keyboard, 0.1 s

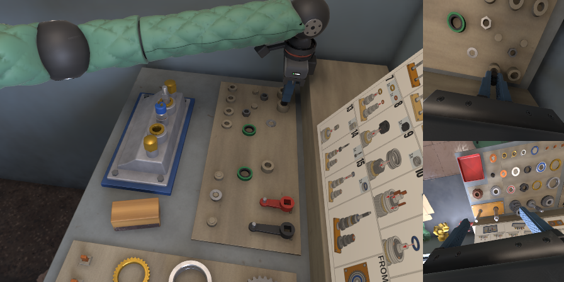R -90 201 -212, 0 100 0, 6 0 100, 110. L 203 549 632, 0 100 0, 16 0 99, 12. Base. Camera 601, 2 76 65, 100 -2 0

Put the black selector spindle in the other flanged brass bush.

L> w1 x12
